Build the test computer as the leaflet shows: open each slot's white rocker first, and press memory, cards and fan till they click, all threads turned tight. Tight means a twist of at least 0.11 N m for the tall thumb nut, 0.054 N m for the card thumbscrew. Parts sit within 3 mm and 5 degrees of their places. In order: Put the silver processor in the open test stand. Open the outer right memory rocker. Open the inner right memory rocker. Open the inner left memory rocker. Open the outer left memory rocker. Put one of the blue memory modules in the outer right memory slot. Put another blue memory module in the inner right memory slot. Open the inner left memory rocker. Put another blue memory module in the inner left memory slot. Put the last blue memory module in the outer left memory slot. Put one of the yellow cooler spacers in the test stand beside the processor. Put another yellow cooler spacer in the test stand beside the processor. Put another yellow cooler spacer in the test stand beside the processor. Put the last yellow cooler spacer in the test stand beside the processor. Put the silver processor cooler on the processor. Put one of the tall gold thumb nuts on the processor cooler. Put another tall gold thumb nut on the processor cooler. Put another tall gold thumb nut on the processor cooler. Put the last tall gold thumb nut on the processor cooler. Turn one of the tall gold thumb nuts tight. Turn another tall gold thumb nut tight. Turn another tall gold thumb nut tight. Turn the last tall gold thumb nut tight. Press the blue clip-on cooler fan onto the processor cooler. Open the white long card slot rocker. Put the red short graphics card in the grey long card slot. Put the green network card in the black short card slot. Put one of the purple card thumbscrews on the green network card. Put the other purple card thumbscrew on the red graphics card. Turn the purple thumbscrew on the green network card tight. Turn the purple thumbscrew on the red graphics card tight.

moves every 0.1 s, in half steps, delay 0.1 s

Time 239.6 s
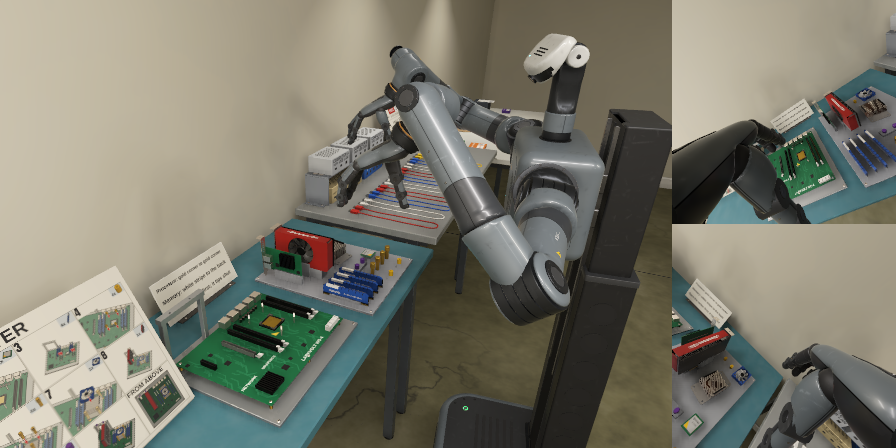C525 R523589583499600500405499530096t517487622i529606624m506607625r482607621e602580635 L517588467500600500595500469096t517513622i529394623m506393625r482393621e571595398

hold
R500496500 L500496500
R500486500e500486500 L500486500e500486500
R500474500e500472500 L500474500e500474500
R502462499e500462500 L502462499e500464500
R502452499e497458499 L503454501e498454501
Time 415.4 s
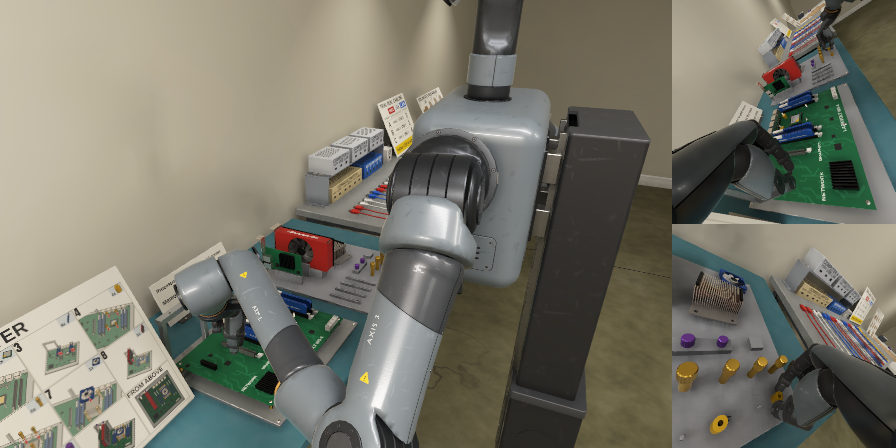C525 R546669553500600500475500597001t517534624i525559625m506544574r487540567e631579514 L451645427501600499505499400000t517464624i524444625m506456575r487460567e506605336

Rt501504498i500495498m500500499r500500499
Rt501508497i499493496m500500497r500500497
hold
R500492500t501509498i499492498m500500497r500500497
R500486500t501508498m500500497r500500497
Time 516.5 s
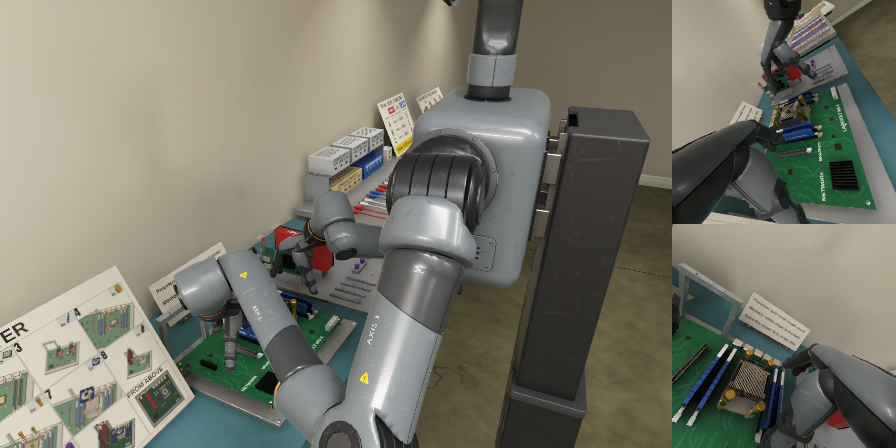C525 R474640477499600501425498566096t517487622i529606623m506607625r487540567e573622491 L451645427501600499505499400096t517513622i529394623m506393625r487460567e506605336

R501490515t500508502i499492501m500491500 Lt500492502i499513502m500508500
R501482530500498500500t500513502i499489501m500488500 Lt500489502i499515501m500511500
R501484548500496500500i499494500m500489500 Lt500490501i499511500m500511500
R502488564500496500500t500504500i500496500m500495500 Lt500488500i499509500m500511500
R502492581500496500500t500498500i500499500m500499500 Lt500490500i499510500m500511500
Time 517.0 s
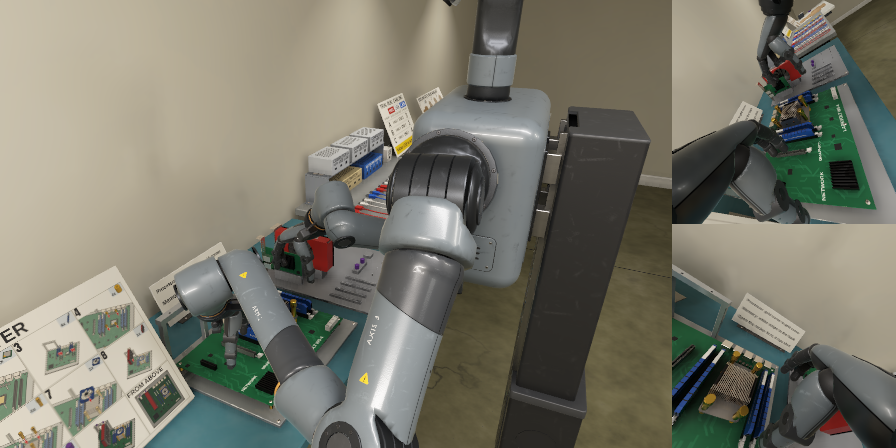C525 R474637485499600501424499565079t517500624i528596625m506594624r487540567e574621494 L451645427501600499505499400077t517501624i527411625m506405625r487460567e506605336

R502494595500494500500t500503500i500496500m500498500r500500499 Lt500490500i499510500m500512500
R503496603500494500500t500501500i500498500m500499500r500501500e523484547 Lt500489500i499510500m500512500
R504496605500494500500t500503500m500498500e523482547 Lt500490500i499512500m500512500
R504498605500494500500t500508501i500495501m500495500r500500498e521482543 Lt500491500i499513500m500513500
R503498606500494500500t499500500i500499500m500499500r500499500 L501500502500498500500t500491500i499507500m500513500
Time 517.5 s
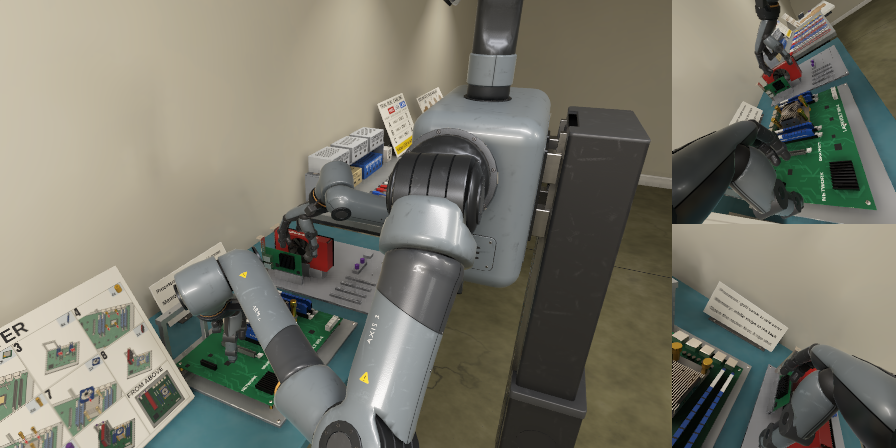C525 R475636512499600500420499560075t517501624i528593625m506592624r487541566e580618505 L451645427501600499505499400043t517485624i526428625m506424625r487460567e506605336

R503498606500494500500i500501500m500501500r500500501 L507498514500486500500t500490500i499506500m500506500
R503498606500494500500m500503500 L515494531500474500500t500489499i500503499m500506499
R505496606501494502500t500498499 L521490543498464501500t500497499i500505499r500500499
R505496606501494502500 L525488552498456501500t500491498i499507498m500508498r500500497
R503498603500494500500 L527486556500452500500t500497500i500499500m500501500r500500499
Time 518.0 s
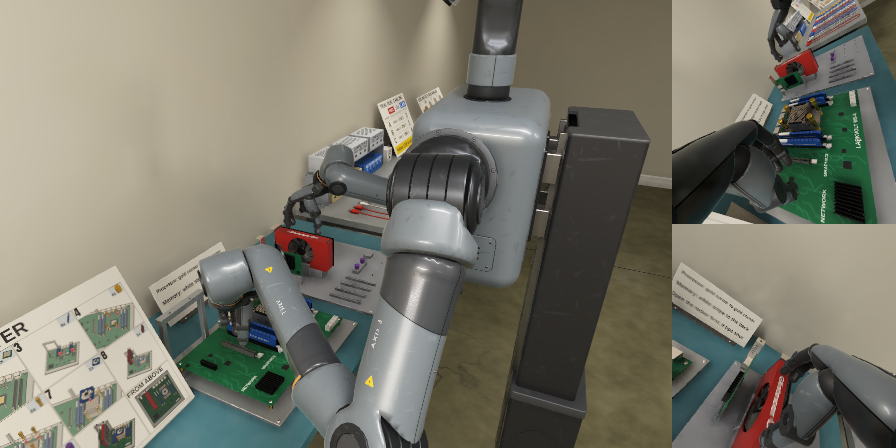C525 R476635540500600500416500555075t517501624i528593625m506593625r487541567e583613516 L454644434501600499527498404021t517473623i525437624m506436624r487460567e509608340

R502500599500494500500 L528486558500450500500t500493499i500502499m500502499
R501502589 L527488556500450500500t500502501i500497501m500497501r500500502
R504504576500496500500 L525486557501452502500t500501501i500498501
R503508565 L525486557499452503500
R502514559503498501500 L527488556498452501500i500499500
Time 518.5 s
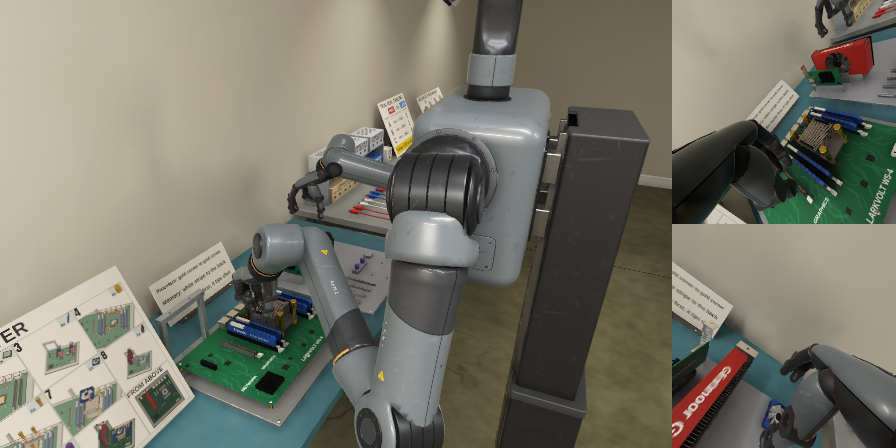C525 R477636565500600499414501551076t517500623i528593625m506593625r487541567e582607525 L461640450501600499567499426017t517470624i525436625m506436624r487460567e518618356

R502518550503496501500 L526488554500452500500
R501522544 L524486553501456502500e493508563
R501528539500498500500 L521488543499464503500e469500542
R501530533500498500500 L515492531500472500500e468498529
R499534525500498500500 L505496515e482498518
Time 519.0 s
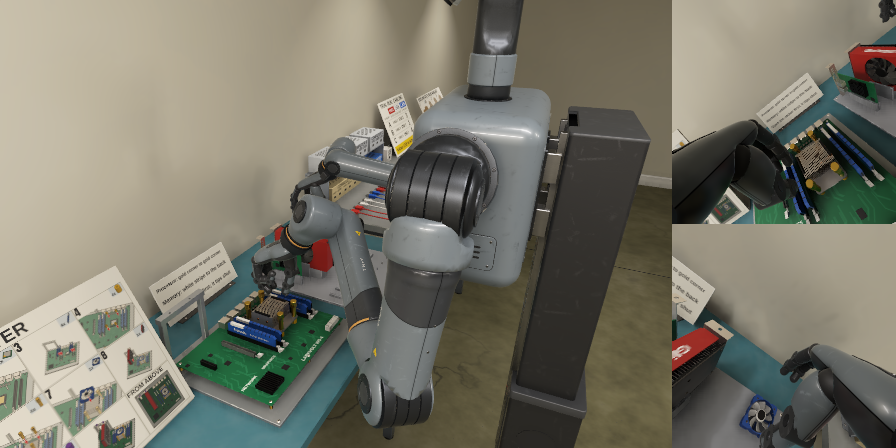C525 R477642578500600499412501548076t517500623i528593625m506593625r487541567e579604528 L468636464500600499591500458018t517470624i525436625m506436625r487460567e519622374

R500538518500498500500 L502500504500496500500e494500505
R502544513500496500500
R502550508
R500552504501498502500
R499548503501498502500
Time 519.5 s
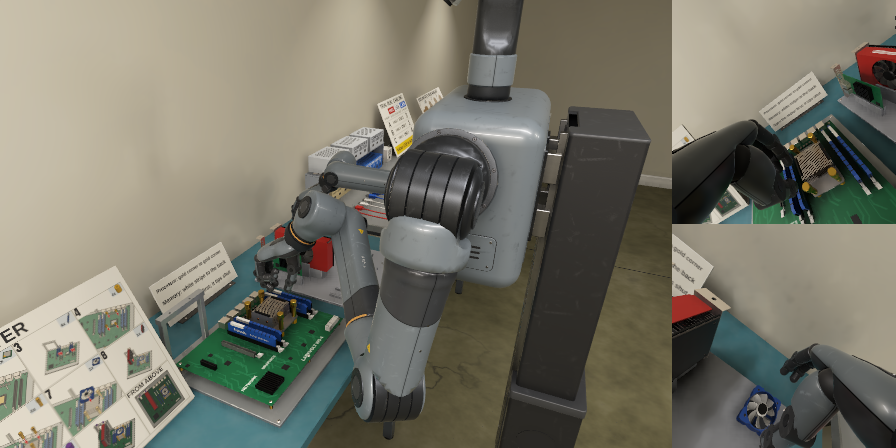C525 R477654582500600499411501546076t517500623i528593625m506593625r487541567e577605528 L469636465500600499593500462018t517470624i525436625m506436625r487460567e516622376

R500530500500498500500
hold
hold
hold
hold
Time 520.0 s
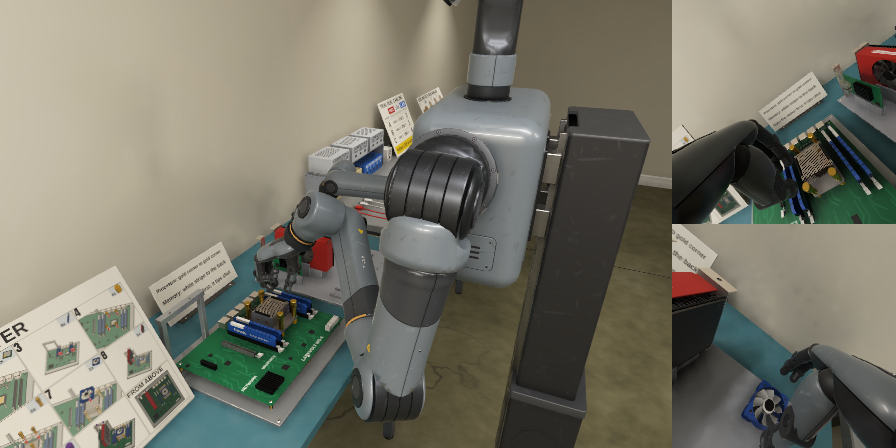C525 R477660582500600499410500545076t517500623i528593625m506593625r487541567e576606527 L469636465500600499592500462018t517470624i525436625m506436625r487460567e516622376

hold
L500504500
R500498500e504508505 L500512500e501512502
Re506516508 L500520500e499522503
Re506522508 L500526500e499530503
Re505526506 L500530500e498532501
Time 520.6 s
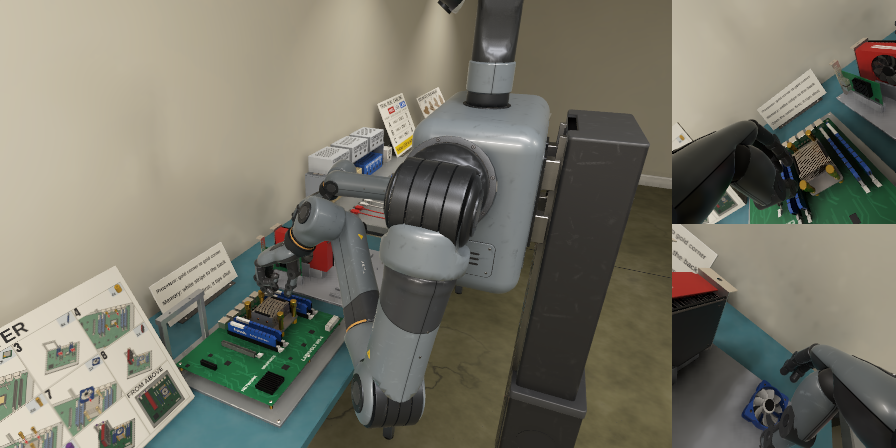C525 R477660582500600499411500545076t517500623i528593625m506593625r487541567e577608528 L469639465500600499592500462018t517470624i525436625m506436625r487460567e517624376

Re504530507 L500536500e500536500
Re504530509 L500536500e498538501
Re504530509 L500536500e499538503
Re502526508 L500532500e501534502
R499500498e501522506 L499528498e500528500
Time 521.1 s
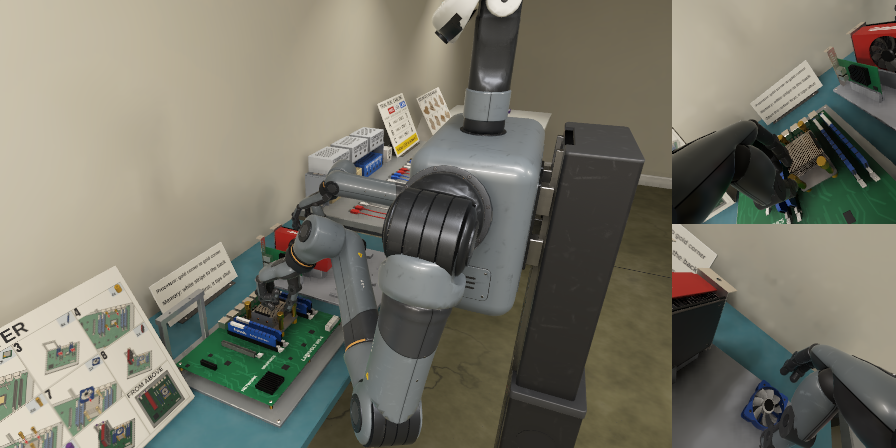C525 R477660582500600499411500545076t517500623i528593625m506593625r487541567e578615530 L469649465500600499592500462018t517470624i525436625m506436625r487460567e516634376

Re501518506 L499522498e500522500
R500500500 L500514500e500514500
Le500506500
hold
hold
L501504497t500496500i500502500m500503500e493498495
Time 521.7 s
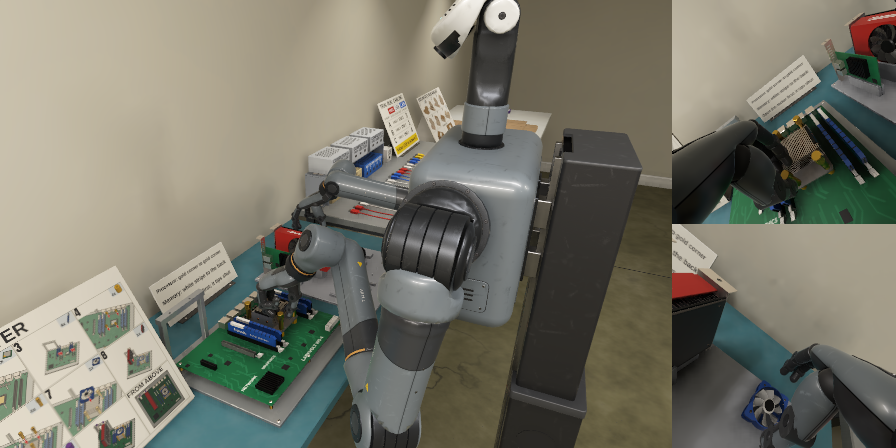C525 R477660582500600499411500545076t517500623i528593625m506593625r487541567e578619531 L469653465500600499592500462018t517470624i525436625m506436625r487460567e516639376

L500508496t500494500i500505500m500505500e488498488
L498508496500502500500m500505500e488498490
L499506498500504500500t500495500i500505500m500505500
L500504500500506500500t499500500i500505500m500505500
L500502500500510500500t500496499i500501500m500501500
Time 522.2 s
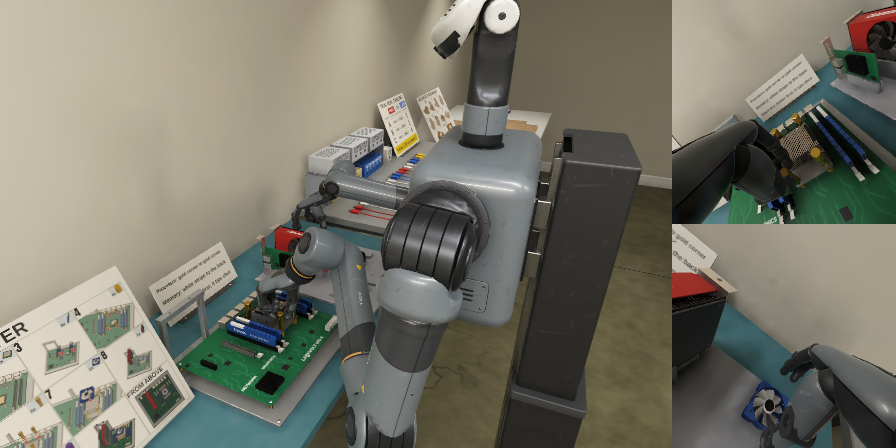C525 R477660582500600499411500545076t517500623i528593625m506593625r487541567e578620531 L468655464500600499592500461009t517466624i525440625m506441625r487460567e514639374

L500502500500518500500t501490497i500503499m500503498r500500498
L499502498500528500500t501484494i500505497m500505496r500500497
L499502498499558498500t502483494i499507497m500507496
L499500498499590498500i499508497r500500497
L497500499502604499500t501485495m500508497r500500497
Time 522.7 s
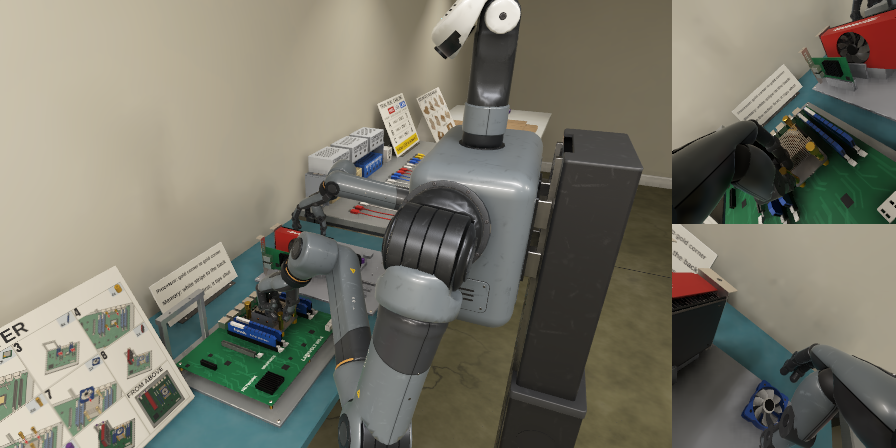C525 R477660582500600499411500545076t517500623i528593625m506593625r487541567e578620531 L469655464500600498578499437005t517463623i525442624m506442624r487460564e510637368

L497500499502606499500r500500497
L499500498502604499500r500500497
L497500499500606500500
L497500499499606498500m500507497r500499497
L497500499501606497500e423450533
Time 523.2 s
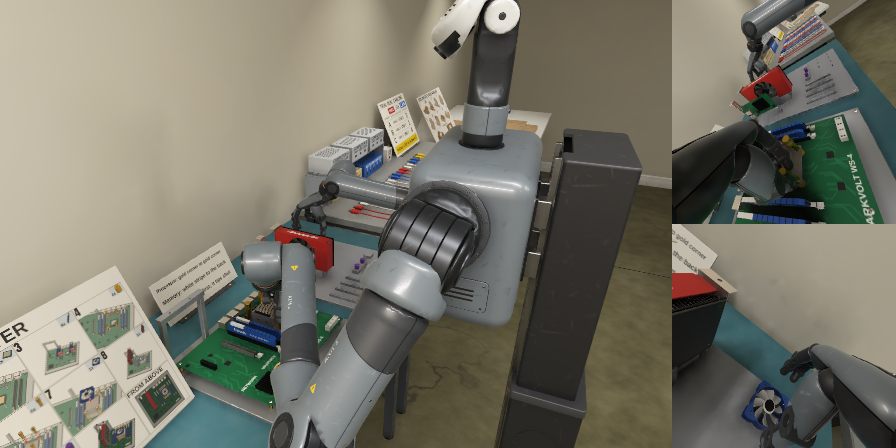C525 R477660582500600499411500545076t517500623i528593625m506593625r487541567e578620531 L468655463499600498490498400005t518464623i524442624m506442624r487460560e487624356

L498500501501606497500
L498500501501606497500r500499498
L500500500499606498500
L501500502499606498500
L501500502499606498500e461458588
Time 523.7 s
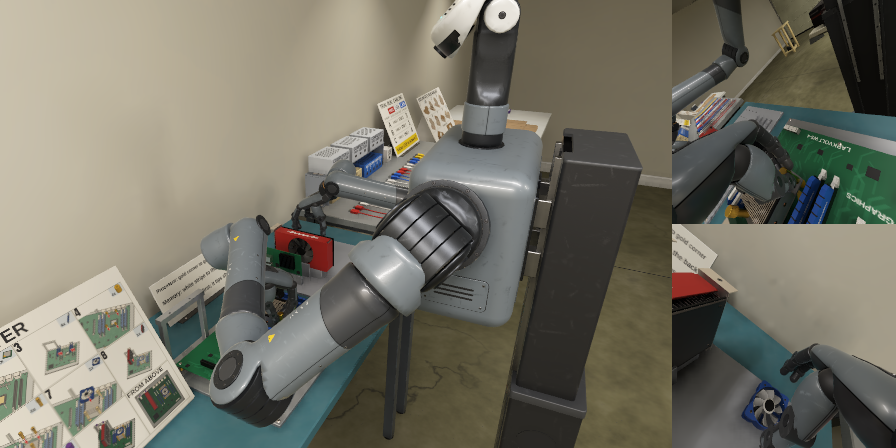C525 R477660582500600499411500545076t517500623i528593625m506593625r487541567e578619531 L468655463499600499411499454005t518464623i524442624m506442624r487458557e469612371

L501498502500606500500e456436584
L504498503500606500500e452410584
L504498503500604500500e458398583
L504498503498592501500e474406575
L503498501498574501500e488424562
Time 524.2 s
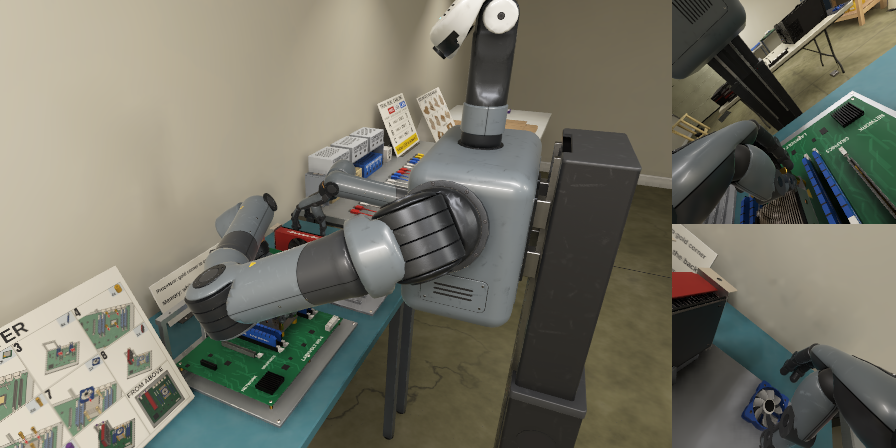C525 R477660582500600499411501545076t517500623i528593625m506593624r487541567e578620531 L467655463500600500413500549004t519463623i524443624m506443624r487458556e458593393

L504500500499544498500t497486495r500499500
L504500498
L504500498500504500500
Lt495487495
Lt496490497i500506498m500505498
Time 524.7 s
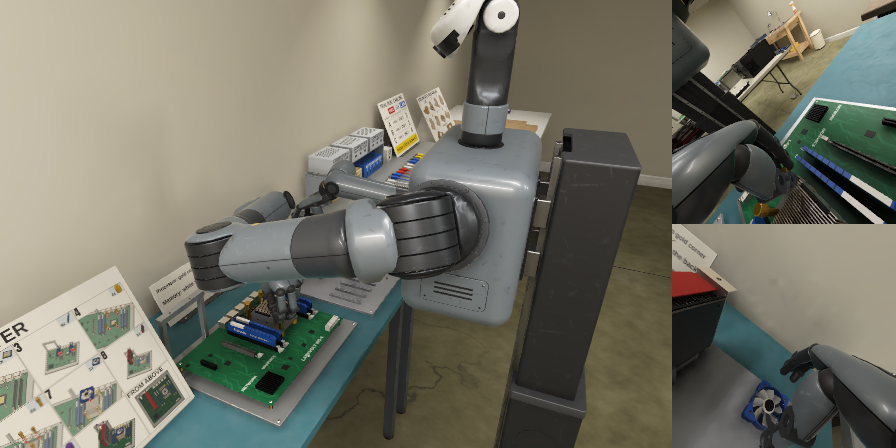C525 R477660582500600499411501545076t517500623i528593625m506593625r487541567e578619531 L467655464500600499435501576003t521462623i525442624m506443624r486457556e456583402

L504500498500500500500t499497499i500502499m500502499
L503500496500496500500t500501500i500499500m500499500
L501498497500494500500t500501500i500499500
L501498497501492502500t500502500i500498500m500498500
L502496499501484502500t500502500i500497500m500497500e496494491
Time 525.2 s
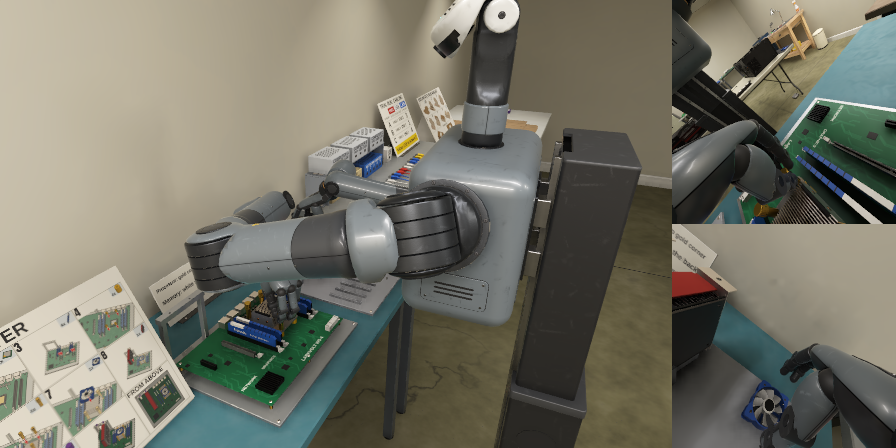C525 R477660582500600499411501545076t517500623i528593625m506593625r487541567e578619531 L467655463500600499433501574006t521464623i525441625m506442625r486457556e456583401

L500496500500470500500t501504500i500496500m500495500
L499496498500440500500t501504500m500496500
L501498497501410502500m500498500
L501500497501396502500t498502500m500499500r500502504e490506416
L501500497502394499500t497501500r500503506
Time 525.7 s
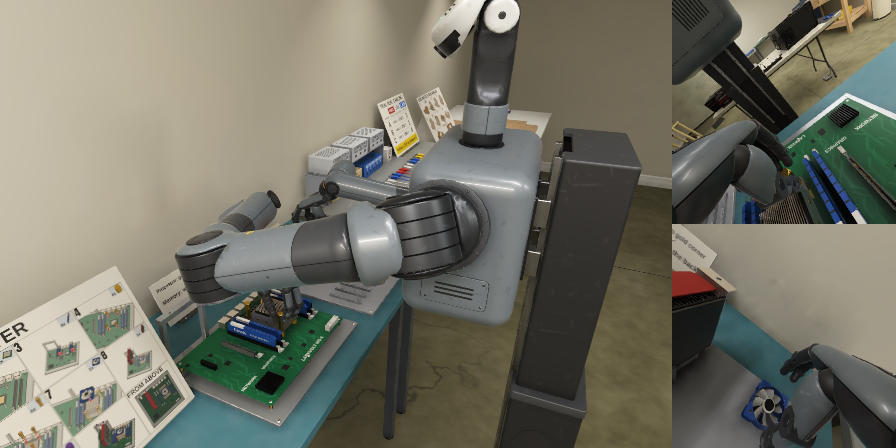C525 R477660582500600499411501545076t517500623i528593625m506593625r487541567e578619531 L467654463499600499407500538015t521468623i525437624m506437624r486457556e455584392

L501500497502394499500t496501500r500502507e499500402
L502500499502392499500t497501500r500500506
L502500499502392499500r500500504
L502500499500394500500
L504500498501400502500t500501500r500500501
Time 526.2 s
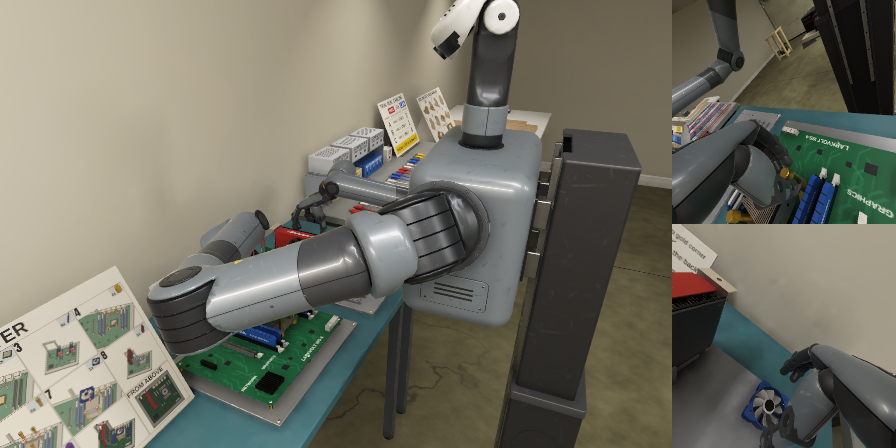C525 R477660582500600499411500545076t517500623i528593625m506593625r487541567e578620531 L467655463499600498419498442017t517470623i525436625m506436624r487459565e455584367

L504500500503408501500r500500501e528520435
L505500502504412500500
L504500503503410501500e543570457
L504498503503406501500
L502500504503398501500
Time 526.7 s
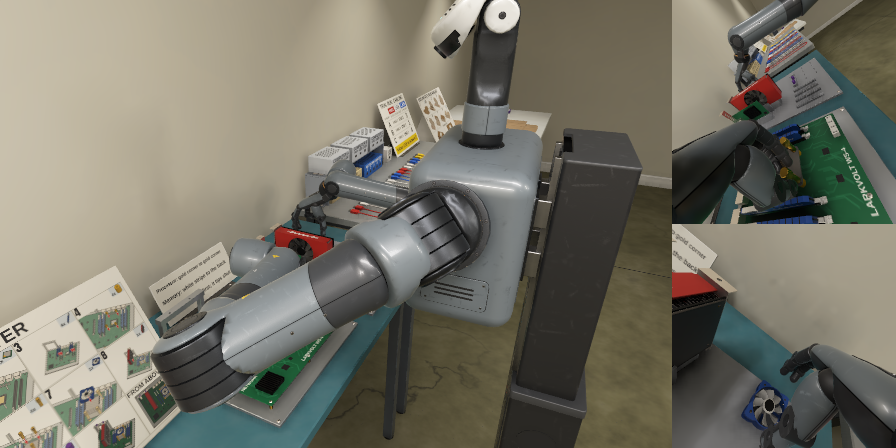C525 R477660582500600499411501545076t517500623i528593625m506593625r487541567e578620531 L468655463500600498494498400018t517470623i525436625m506436624r487460567e463591352

L501500502501394502500
L502498504499392503500
L500498504499392503500
L499500503500392504500e542574586
L499500503499398503500
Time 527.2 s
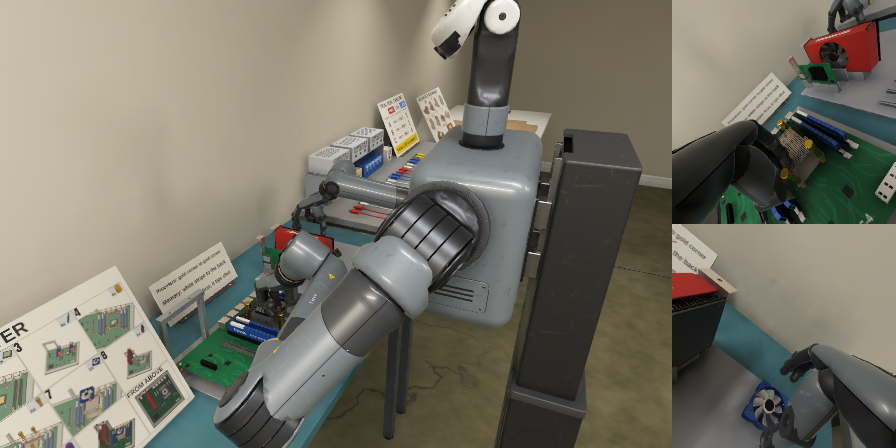C525 R477660582500600499411500545076t517500623i528593625m506593625r487541567e578620531 L468654464502600499579498439018t517471623i525436625m506436624r487460567e476616359

L501498502499410503500
L503498501499432503500i500499500
L502500499498466501500
L500500500498490501500
hold
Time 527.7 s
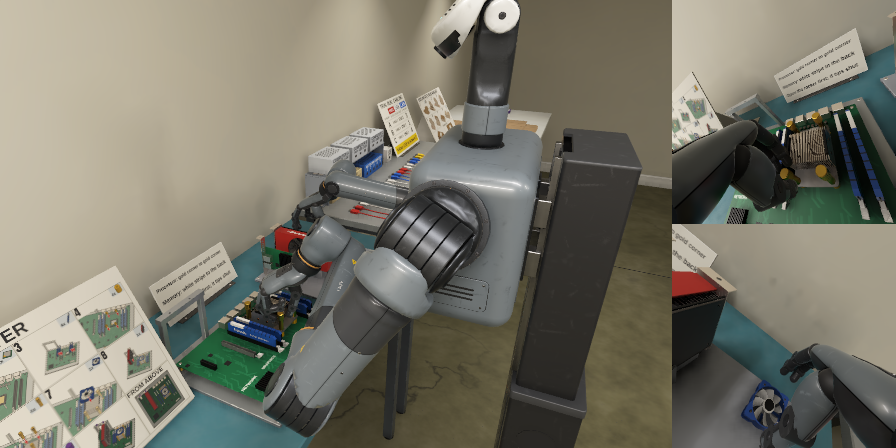C525 R477660582500600499411500545076t517500623i528593625m506593625r487541567e578619531 L468654464501600499600499504018t517471623i525436625m506436624r487460567e486627377

hold
Lt500497500i500504500m500504500
L500502500t500496500m500505500
L500504500500502500500i500505500m500505500
L502504499500504500500t500497500i500505500m500505500
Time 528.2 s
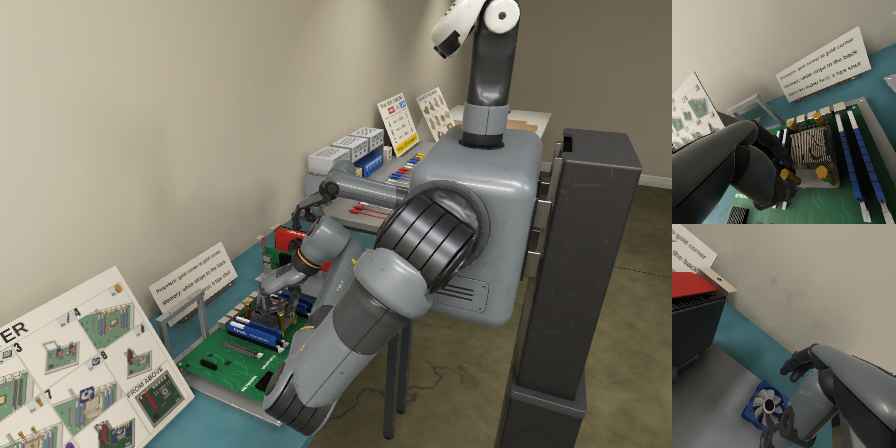C525 R477660582500600499411500545076t517500623i528593625m506593625r487541567e578619531 L468654464500600499600500505013t517468623i525438625m506439625r487460567e486627378

L502504499500506500500t500501500i500505500m500505500
L500504500500510500500i499505500m500501500e488492490
L502502499500518500500t500496499i500502499m500502499
L502502499499530498500t501489497i500504498m500504497r500500497
L502500499499562498500t501484495i499507496m500507496
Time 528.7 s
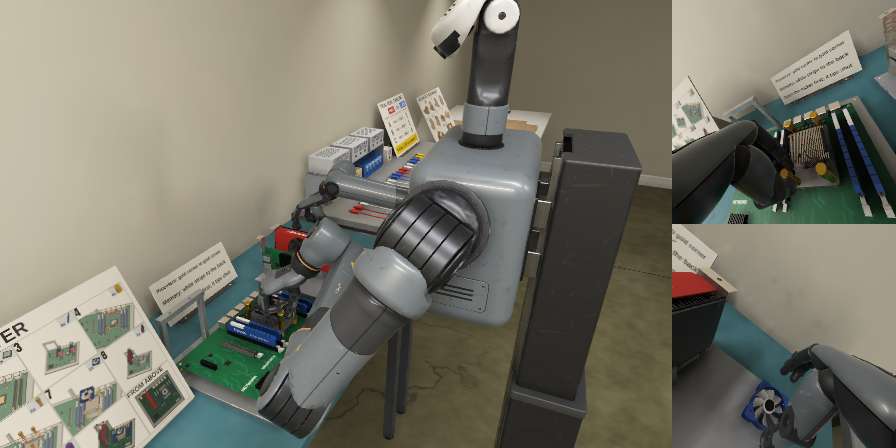C525 R477660582500600499411501545076t517500623i528593625m506593624r487541567e578619531 L468655464500600499600500496008t517468623i524442625m506443625r487460567e484626375

L502500499500592500500t501486496m500506497r500500497e457446412
L501500497502606499500i499508497m500507497r500500497
L501500497502610499500r500500497e454416415
L501500497502610499500r500500497
L501500497501610497500r500500497
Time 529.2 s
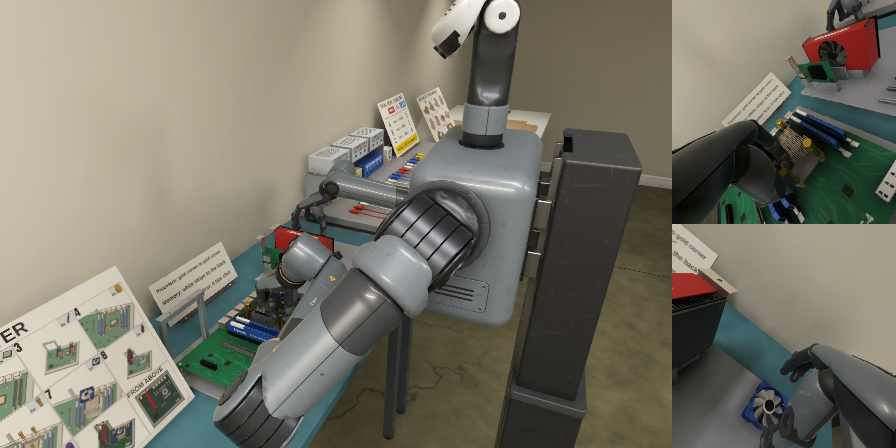C525 R477660582500600499411500545076t517500623i528593625m506593625r487541567e578619531 L468655464500600498565499424005t517465623i524442624m506443624r487460562e473611355

L501500497501604497500
R500500500 L499500498501598497500r500499497
L499500498500592500500
L499500498500588500500
L497500499499590498500r500499499
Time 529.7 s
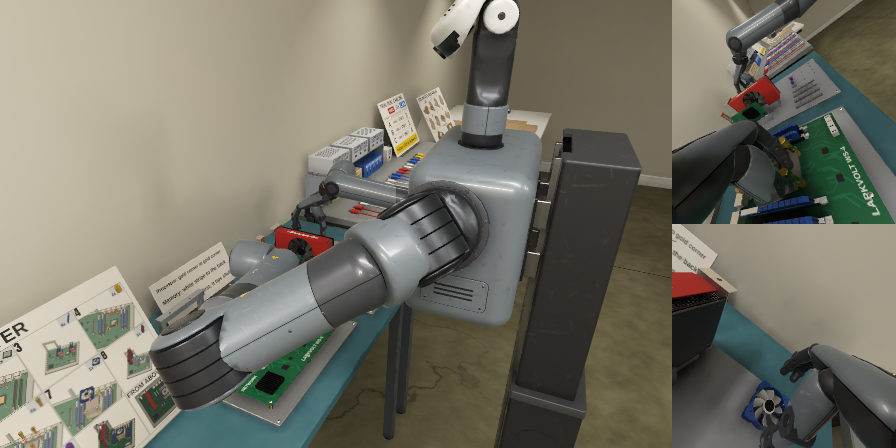C525 R477660582500600499411500545076t517500623i528593625m506593625r487541567e578620531 L468656463499600499475498403005t517465623i524442624m506443624r487459558e460586354

L497500499499596498500
L497500499499604498500
L500498500499608498500
L500498500499610498500
L500498500497610499500
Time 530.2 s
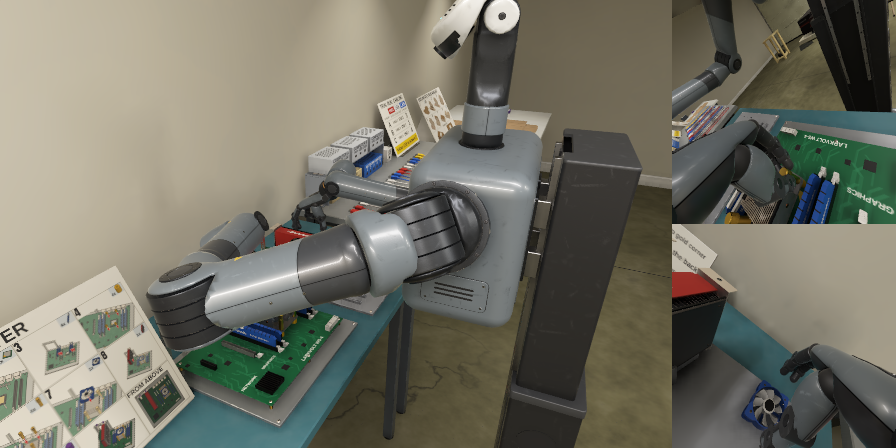C525 R477660582500600499411500545076t517500623i528593625m506593625r487541567e578620531 L467655463499600500407499462005t517464623i524442624m506443624r487458557e454583373

L500498500498610501500e502492604
L500498500498610501500
L500498500498608501500
L500498500498596501500e511486564
L500500500498576501500e507466555
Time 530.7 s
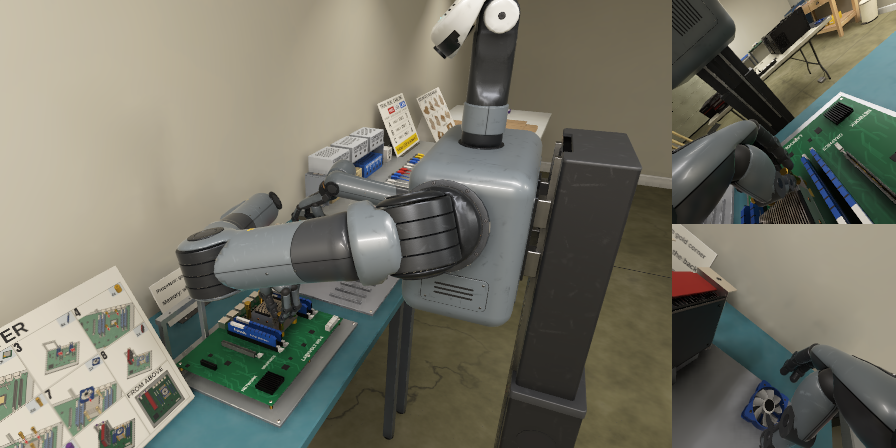C525 R477660582500600499411501545076t517500623i528593625m506593625r487541567e578619531 L467655463500600500420501560005t518464623i524443624m506444624r487458557e455583398

L500500500500542500500
L500500500501514502500
hold
L499500498500500500500
Lt499491497i500505498m500505498
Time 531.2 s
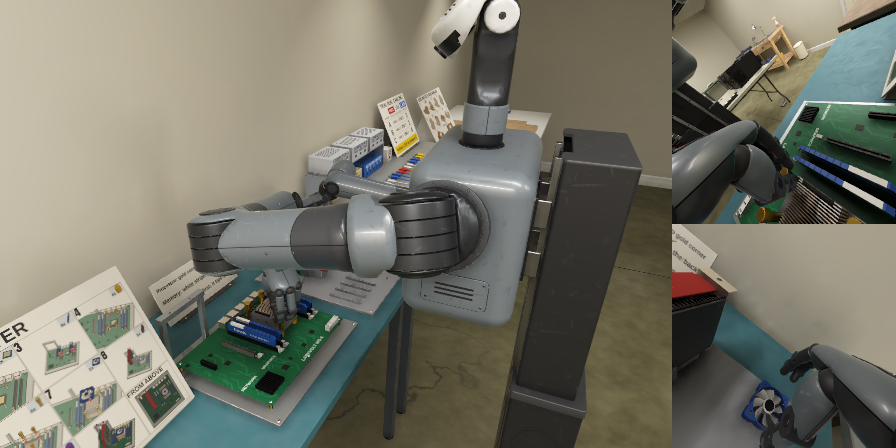C525 R477660582500600499411500545076t517500623i528593625m506593625r487541567e578619531 L467655464500600499446500584004t518464623i524442624m506444624r487458557e456578405

L499500498500498500500t500497499i500502499m500501499
L499500498500496500500t500501500i500499500m500499500
L499498498500492500500t500502500i500499500m500499500
L499496498500490500500t500503500i500498500m500498500
L499494498500482500500t501503500i500497500m500497500
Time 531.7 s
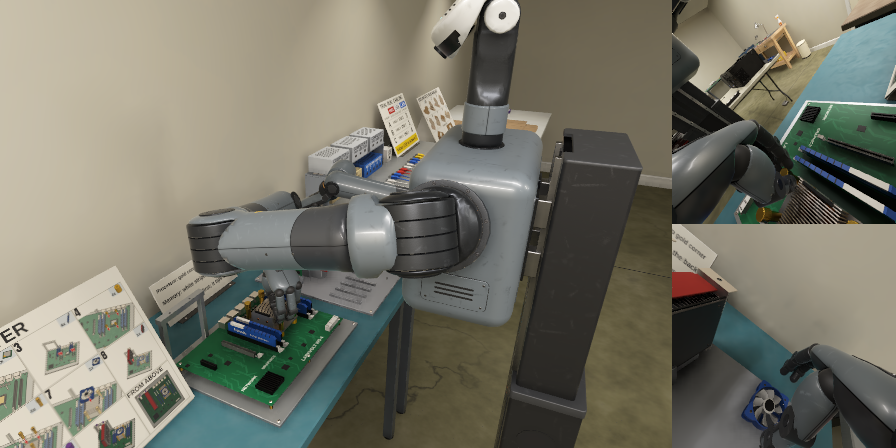C525 R477660582500600499411500545076t517500623i528593625m506593625r487541567e578619531 L467655464500600499443501582007t518465623i525441624m506443624r487458557e456579404

L500494500501468502500t501504500i500497500m500496500e494496483
L502498499500436500500t501503500
L499500498500406500500t500501500i500498500m500497500r500501503e487504437
L498500496500392500500t499500501r500501505
L501500497502390499500t499500501m500498500r500501505e489500405
